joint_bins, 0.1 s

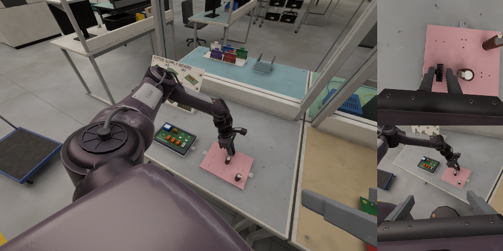R joints 138 62 -84 143 -50 34 -30, 302 -19 532, 21 64 -74, 83 -52 -22, 110. L joints 75 50 -112 74 -36 16 -130, 544 266 47, 16 -39 -91, -93 -37 0, 25. Torso joints 882. Base. Camera 103 63 741, 40 53 -75, 79 -61 0

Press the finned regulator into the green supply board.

128 128 128 128 128 128 128 255 128 128 128 128 128 128 128 0 128 128 128 128
